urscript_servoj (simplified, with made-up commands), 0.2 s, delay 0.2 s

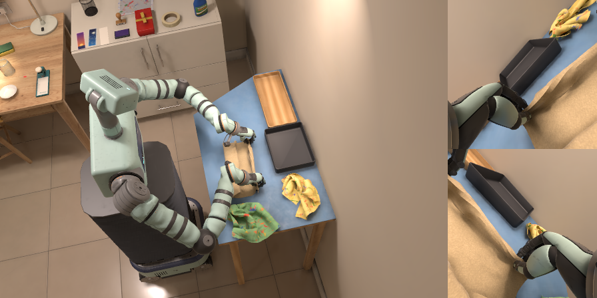R joints 46 41 -54 106 48 -91 94, 512 -131 32, 5 1 -100, 100 -1 5, 0, tips 13 35 102, 18 47 104, 3 48 104. L joints 50 33 -54 99 47 -93 94, 528 87 33, 5 0 -100, -100 1 -5, 0, tips 13 -35 103, 18 -46 104, 4 -47 104. Torso joints 283. Base. Camera 356 -901 1616, 3 53 -85, 98 -20 -9
right: servoj([0.8005, 0.7156, -0.9345, 1.8511, 0.8343, -1.5940, 1.6455])
right: rq_move(255)
right: set_thumb([0.013, 0.035, 0.102])
right: set_index([0.018, 0.047, 0.104])
right: set_middle([0.003, 0.048, 0.104])
left: servoj([0.8671, 0.5755, -0.9507, 1.7304, 0.8185, -1.6301, 1.6369])
left: rq_move(255)
left: set_thumb([0.013, -0.035, 0.103])
left: set_index([0.018, -0.046, 0.104])
left: set_middle([0.004, -0.047, 0.104])
set_torso([0.283])
set_base([0.000, 0.000, 0.0000])

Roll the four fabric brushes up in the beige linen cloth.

right: servoj([0.7926, 0.7331, -0.9187, 1.9225, 0.8189, -1.6426, 1.6817])
right: set_thumb([0.013, 0.037, 0.102])
right: set_index([0.018, 0.045, 0.103])
left: servoj([0.8754, 0.6010, -0.9550, 1.8013, 0.8159, -1.6744, 1.6863])
left: set_thumb([0.013, -0.039, 0.101])
left: set_index([0.018, -0.043, 0.103])
set_base([0.000, 0.000, 0.0001])
